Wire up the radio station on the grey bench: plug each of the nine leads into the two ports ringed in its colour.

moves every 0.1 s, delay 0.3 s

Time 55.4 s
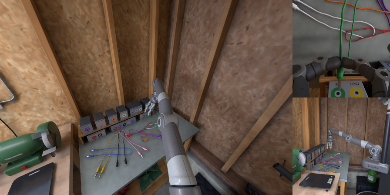C530 R517647445495600493416492447000t500486658i530600674m500508660r470597676e526600353

R498501502499500499500m500495497e491527508
Re493523507
hold
R500499499r500501500
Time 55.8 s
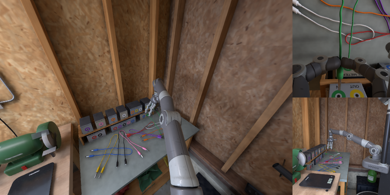C530 R519647443496600492416492447000t500486658i530598675m500508660r470598675e528595352

Ri500501500
R499500500i500501499r500502499
R499500499i500501499
hold
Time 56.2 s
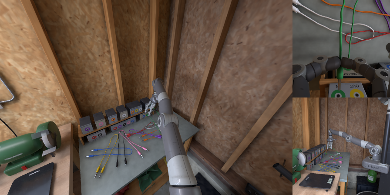C530 R518647443496600491416492447000t500486658i530598675m500508660r470598675e526600354

R500500500
hold
hold
R503499497e505485497
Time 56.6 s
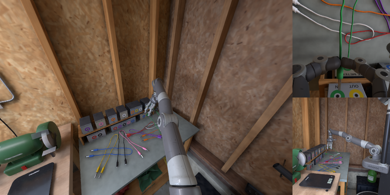C530 R518647443496600491416492447000t500486658i530599674m500508660r470599674e526600353

R504499495499500500500e508478494
R503498497499501500500e500503503
R499500501e492524509
Re495520507
Ri500498501r500498501
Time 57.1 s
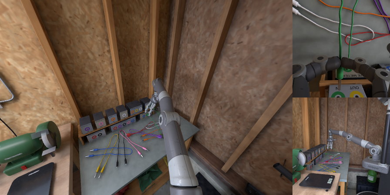C530 R519647442496599490416492447000t500486658i530599674m500508660r470599674e528595352

R501499499i500499501r500499501
hold
Ri500501500r500501500
hold
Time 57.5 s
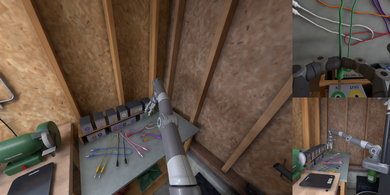C530 R518646442496599490415491448000t500486658i530599674m500508660r470599674e526601354

R499500500e500496500
Re500494500
hold
hold
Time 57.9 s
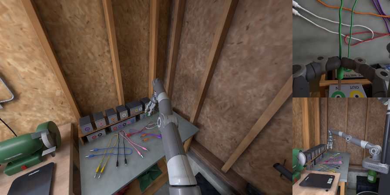C530 R518647442496599490415491448000t500486658i530599674m500508660r470599674e526601354

R502500498e504487498
R503499497500499500500e507480496
R502498499500499499500e499503503
R499500501e494517507
